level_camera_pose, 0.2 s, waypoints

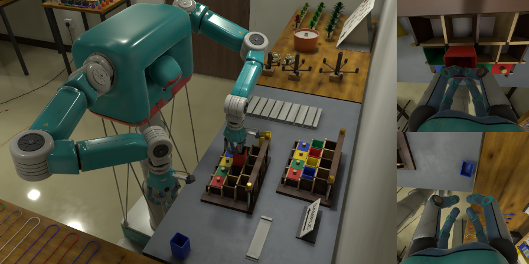R -143 815 713, -2 100 -1, -90 -2 -44, 22, tips 0 -18 123, 18 0 123, 0 18 123, -18 0 123. L 88 924 1033, -1 100 4, 38 4 -93, 1, tips 0 6 121, 7 0 122, 0 -8 122, -7 0 122. Base. Camera 1045, -3 62 78, 100 5 0
R464704428498600499410498456022t500500500i500500500m500500500r500500500 L522731508499600504538504407001t500500500i500500500m500500500r500500500 B500500500

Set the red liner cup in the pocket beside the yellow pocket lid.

L522733508499600504538504407000t500475480i462499459m500536463r537499462
